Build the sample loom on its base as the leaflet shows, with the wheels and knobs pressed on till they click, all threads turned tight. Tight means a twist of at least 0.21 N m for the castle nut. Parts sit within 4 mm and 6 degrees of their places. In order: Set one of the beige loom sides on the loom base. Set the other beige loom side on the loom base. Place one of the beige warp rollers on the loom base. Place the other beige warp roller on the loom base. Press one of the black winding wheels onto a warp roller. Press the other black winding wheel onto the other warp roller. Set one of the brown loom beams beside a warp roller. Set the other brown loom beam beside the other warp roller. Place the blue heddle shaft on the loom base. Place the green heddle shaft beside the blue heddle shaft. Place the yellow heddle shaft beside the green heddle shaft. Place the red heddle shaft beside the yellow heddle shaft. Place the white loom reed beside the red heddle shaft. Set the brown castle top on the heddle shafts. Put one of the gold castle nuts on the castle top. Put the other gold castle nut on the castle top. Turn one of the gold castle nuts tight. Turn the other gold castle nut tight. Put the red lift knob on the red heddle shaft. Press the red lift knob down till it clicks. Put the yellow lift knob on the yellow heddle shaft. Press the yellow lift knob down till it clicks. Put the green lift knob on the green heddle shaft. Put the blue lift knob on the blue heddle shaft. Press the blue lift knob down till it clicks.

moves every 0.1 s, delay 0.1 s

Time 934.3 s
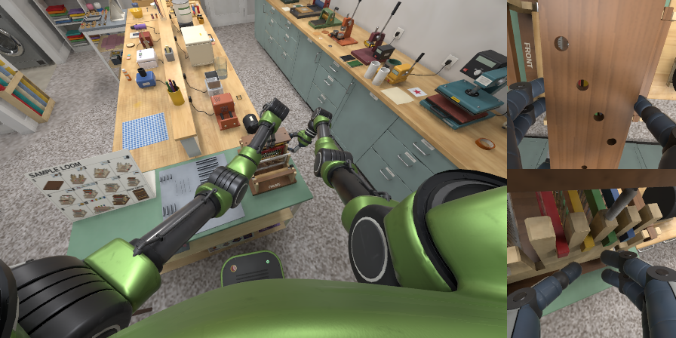C559 R549690408439575524494465593020t500481645i512518646m488518646e566619328 L517664398500600500469500595089t500553645i512447647m488447647e481614304

hold
hold
hold
hold
R499498496
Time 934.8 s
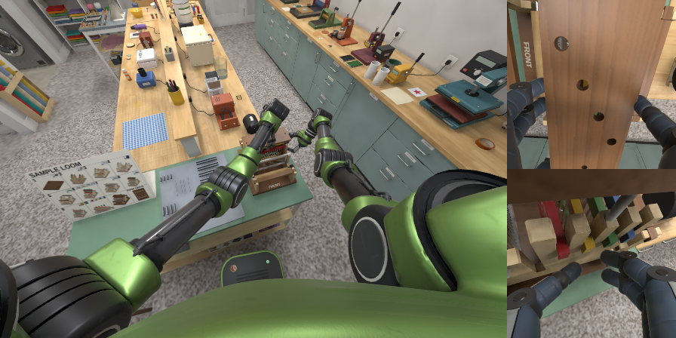C559 R549690408438575525495465593020t500481645i512518646m488518646e567619328 L517664398500600500469500595089t500553645i512447647m488447647e481614305

R499497496
hold
hold
hold
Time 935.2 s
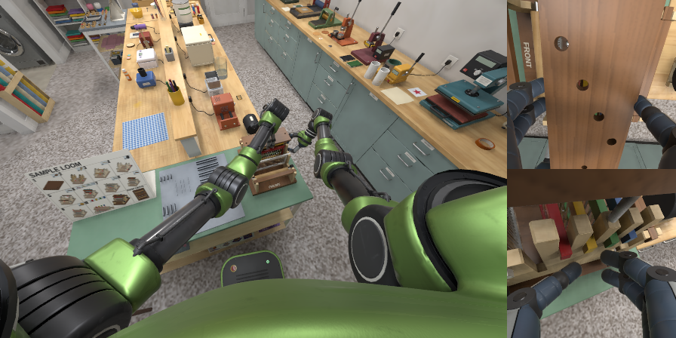C559 R549690408438575524495465594020t500481645i512518646m488518646e567620327 L517664398500600500469500595089t500553645i512447647m488447647e481614305

hold
R496499497 L497501499501500497500
R494499496500499499500 L496504499502500495500
L496508499
L498508499
R497499497500500500500 L500507499
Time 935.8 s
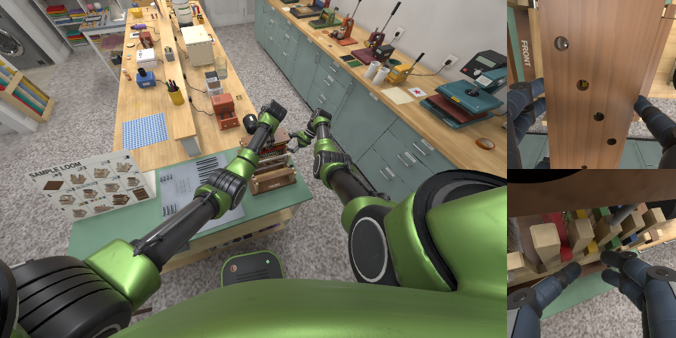C559 R548690407439575524494465593020t500481645i512518646m488518646e566621327 L516666398503600501469500595089t500553645i512447647m488447647e480616304

L502504499500500499500
hold
L501500499
Ri500500501 L500501499500500501500
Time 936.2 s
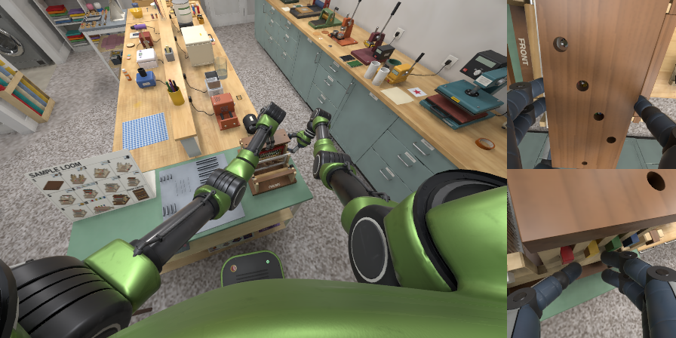C559 R548690407439575524494465593020t500481645i512518646m488518646e566621327 L517668399504600501469500595089t500553645i512447647m488447647e480616304

L499503499500500502500
L499504498499500503500
R499498498 L499504498499500504500
L500502498
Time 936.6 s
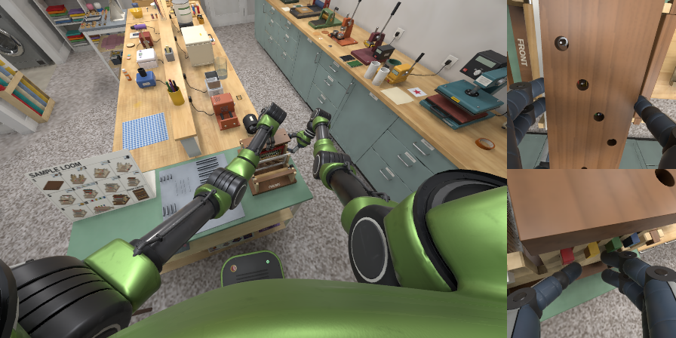C559 R548690407439575524494465594020t500481645i512518647m488518646e566621327 L517669399503600501469500595089t500553645i512447647m488447646e480615304

hold
L499500498
hold
hold
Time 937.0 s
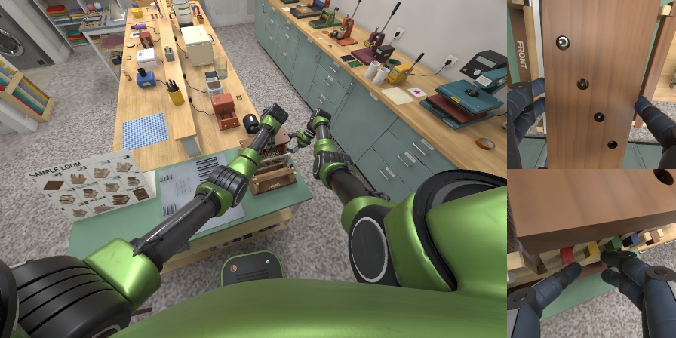C559 R548690407439575524494465594020t500481645i512518647m488518646e566621327 L517670399500600500469500595089t500553645i512447647m488447646e481614305

L499498498499500502500
L499496498499500503500
Ri500500499 L499494498499500504500
L499493498499500505500
L499493498498500505500
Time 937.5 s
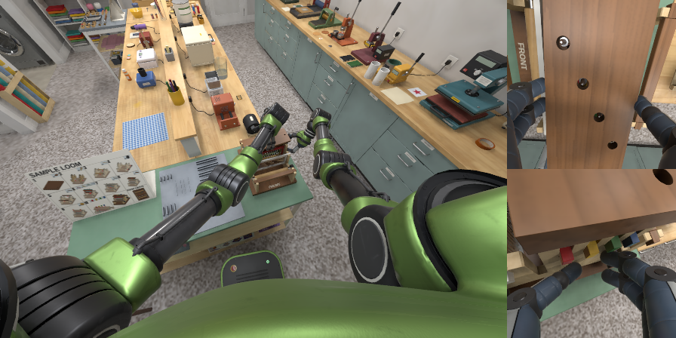C559 R548690407439575524494465594020t500481645i512518647m488518646e566621327 L517670399498600500469500595089t500553645i512447647m488447646e482612306

L500492498498500505500
L500491498499500504500
L499489499
L499491498500500502500
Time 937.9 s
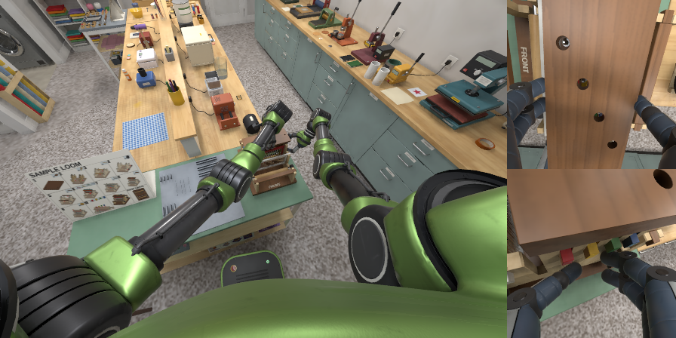C559 R548690407439575524494465594020t500481645i512518646m488518646e566621327 L517668399493600498469500595089t500553645i512447647m488447646e484608307

hold
hold
hold
L498498498
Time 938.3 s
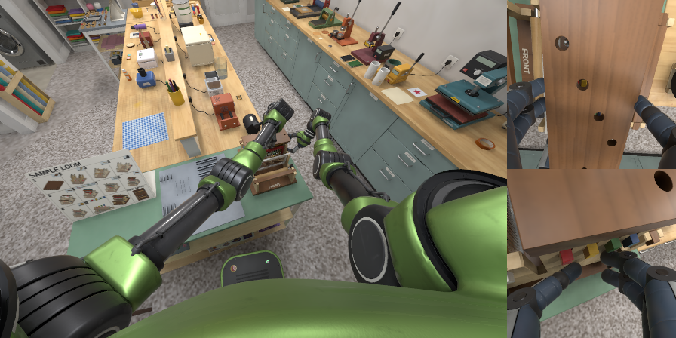C559 R548690407439575524494465594020t500481645i512518646m488518646e566621327 L517666399491600497469500595089t500553645i512447647m488447646e485607307

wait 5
L499497497
hold
hold
hold
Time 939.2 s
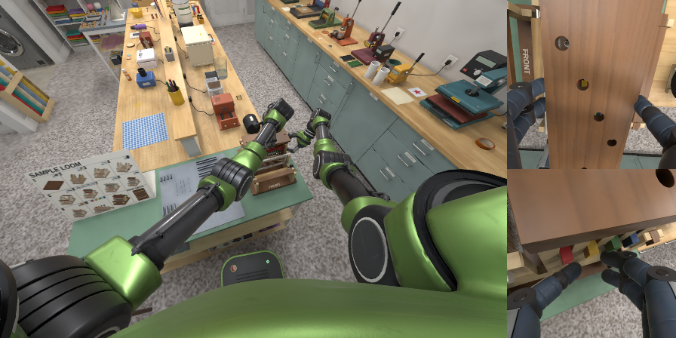C559 R548690407439575524494465594020t500481645i512518646m488518646e566621327 L517665399491600497469500595089t500553645i512447647m488447646e485607307

hold
L497502498500500499500
L497505497500500498500
L497507497501500497500
L498507497501500497500
L499507498501500496500
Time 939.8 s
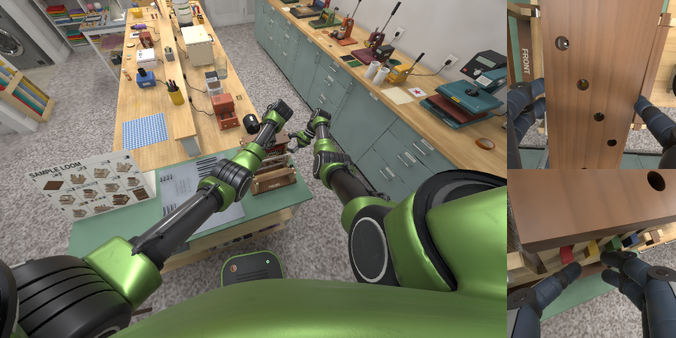C559 R548690407439575524494465594020t500481645i512518646m488518646e566621327 L517667399493600497469500595089t500553645i512447647m488447646e484609307

L499507498502500496500
L499504498
hold
L498500498500500499500
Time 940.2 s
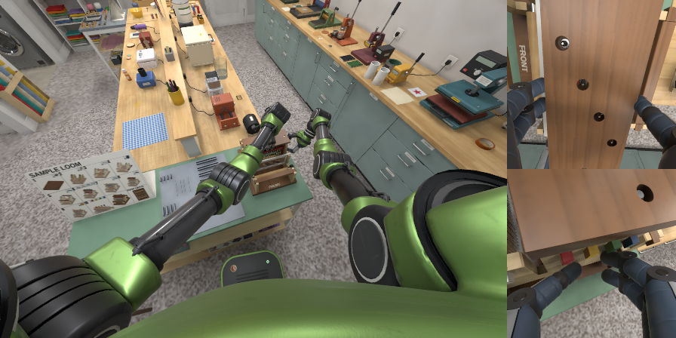C559 R548690407439575524494465594020t500481645i512518646m488518646e566621327 L517669399496600499469500595089t500553645i512447647m488447646e483611306

L498499498
hold
hold
R503498499 L499502498
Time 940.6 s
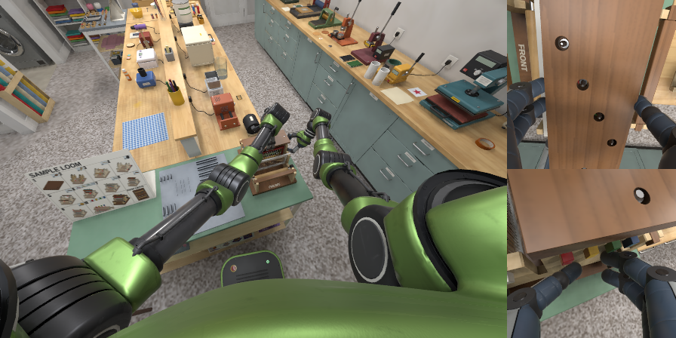C559 R548690407439575524494465594020t500481645i512518646m488518646e566621327 L517670399497600499469500595089t500553645i512447647m488447646e482612306

R506498500 L499506498
R507498500 L499509497
L499509497
L499506498
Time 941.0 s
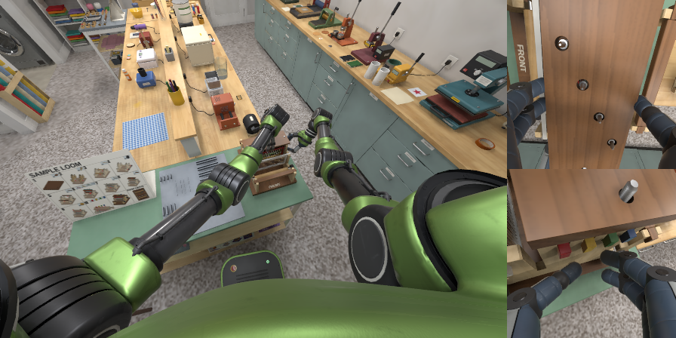C559 R550690408439575524494465593020t500481645i512518646m488518646e567619328 L517672399497600499469500595089t500553645i512447647m488447646e482612306

hold
L498500498
hold
hold
hold
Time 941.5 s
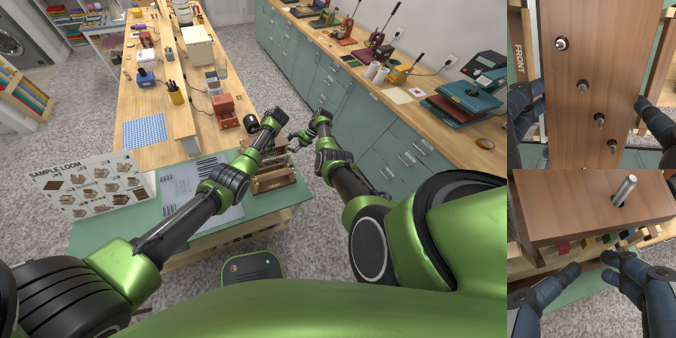C559 R550690408439575524494465594020t500481645i512518646m488518646e567619328 L517673399497600499469500595089t500553645i512447647m488447646e482612306

Lt500489500i500509500m500509500
Lt500496500i500503500m500503500
Lt500501500i500499500m500499500
Lt500502500i500498500m500498500
Lt500503500i500497500m500497500
Lt500504500i500496500m500496500
Lt500504500
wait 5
R505491499503498501500t500495500i500505500m500505500 L492489495502498500500t500491500i500509500m500509500
